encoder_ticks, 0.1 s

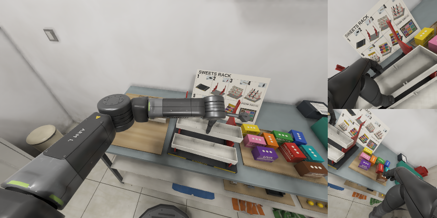R joints 104 138 -70 139 94 -80 19, 166 -479 290, 0 0 -100, 95 -30 0, 96, tips 15 -12 123, 21 106 124, 4 106 125, -13 107 122, -28 104 102. L joints 83 -4 -88 82 45 -78 74, 478 -176 161, 2 -3 -100, -96 27 -2, 65, tips 18 -2 124, 20 -83 126, 5 -82 125, -10 -40 66, -22 -39 60. Torso joints 314. Base. Camera 86 3 611, 73 7 -68, 9 -100 -1
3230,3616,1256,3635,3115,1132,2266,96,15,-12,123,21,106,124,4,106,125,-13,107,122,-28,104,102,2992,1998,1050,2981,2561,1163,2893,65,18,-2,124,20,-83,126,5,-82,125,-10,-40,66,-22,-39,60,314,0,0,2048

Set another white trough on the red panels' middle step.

3230,3616,1255,3634,3115,1133,2265,96,15,-12,123,21,106,124,4,106,125,-13,107,122,-28,104,102,2989,1999,1049,2977,2558,1169,2891,50,18,-20,123,20,-74,125,5,-71,123,-10,-40,66,-21,-39,60,315,0,0,2048
